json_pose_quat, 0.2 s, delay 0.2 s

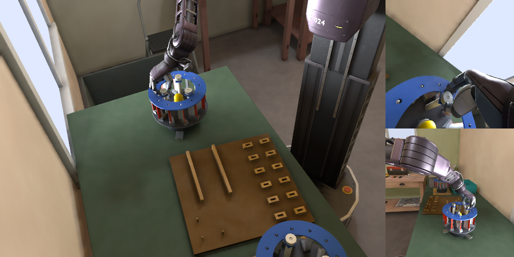R 485 -391 1028, 0 0 -100, 76 -65 0, 15, tips 9 24 104, 19 52 105, 7 52 106, -8 36 47, -18 35 43. Base. Camera 1107 347 1853, -48 -48 -73, -63 77 -9
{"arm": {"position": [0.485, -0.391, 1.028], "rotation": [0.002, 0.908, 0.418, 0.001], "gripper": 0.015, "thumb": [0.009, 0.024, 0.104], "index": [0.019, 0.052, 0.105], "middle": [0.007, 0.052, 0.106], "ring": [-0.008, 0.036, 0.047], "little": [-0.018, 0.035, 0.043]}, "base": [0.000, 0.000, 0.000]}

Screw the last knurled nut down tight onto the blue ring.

{"arm": {"rotation": [0.001, 0.942, 0.334, 0.001], "gripper": 0.000, "thumb": [0.023, 0.048, 0.094], "index": [0.018, 0.038, 0.100], "middle": [0.005, 0.038, 0.100], "ring": [-0.008, 0.035, 0.047], "little": [-0.018, 0.034, 0.044]}}
